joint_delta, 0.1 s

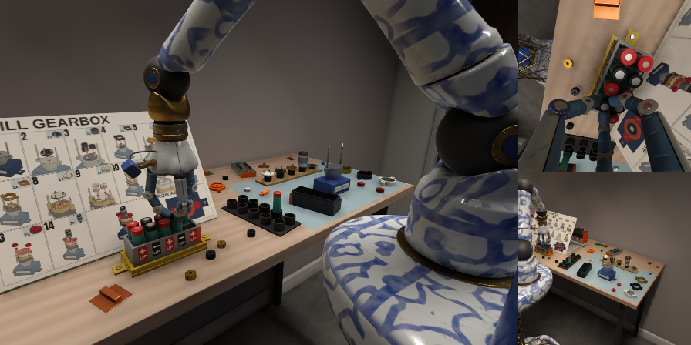R joints -49 33 -10 101 7 46 35, 415 316 88, 2 1 -100, 100 2 2, 15, tips 0 -15 145, 14 8 145, -14 7 145. Torso joints 593. Base. Camera -84 436 332, 81 -50 -30, -52 -85 2

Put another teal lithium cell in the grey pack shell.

R500499500500500500500485t500506498i491496496m509496496 B500500500
